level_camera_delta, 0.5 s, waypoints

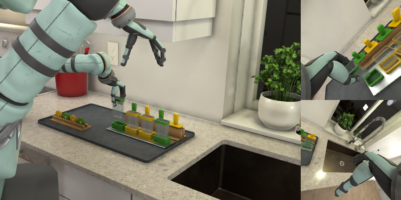R -17 191 963, 0 100 0, 97 0 26, 81, tips 13 -10 103, 18 89 104, 3 90 105. L -119 450 1414, 0 100 1, -57 1 -82, 20, tips 13 -21 104, 18 -54 106, 3 -55 105. Base. Camera 563, 1 29 96, 100 -2 0

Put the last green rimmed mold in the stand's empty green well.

R500500500500500500500 L508506483499503500485t501487496i499509497m500505498 B500500500
